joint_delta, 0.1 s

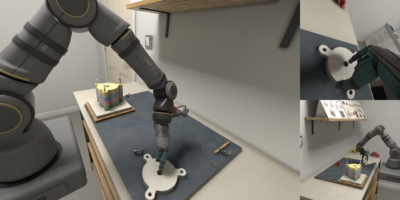R joints -2 34 -16 106 -25 64 136, 388 -162 52, 0 0 -100, -68 -73 0, 35, tips 13 7 105, 13 71 105, 6 37 62. Torso joints 570. Base. Camera 169 -379 409, 53 72 -45, 82 -57 5

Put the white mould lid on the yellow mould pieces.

R499509501497502495504499t501499500i500500500m500500500 B500500500
